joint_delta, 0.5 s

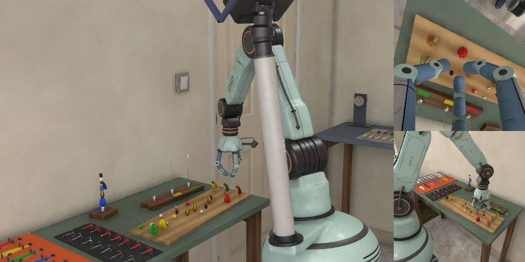R joints 26 14 119 7 39 -121, 351 -178 125, 0 1 -100, 0 100 1, 20, tips 0 -24 145, 13 7 143, -13 7 143. Torso joints 265. Base. Camera -676 1250 679, 62 -75 -22, -77 -63 -2

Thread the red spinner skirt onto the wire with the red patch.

R478560517511419508511t500500502i507504503m493504503 B500500500
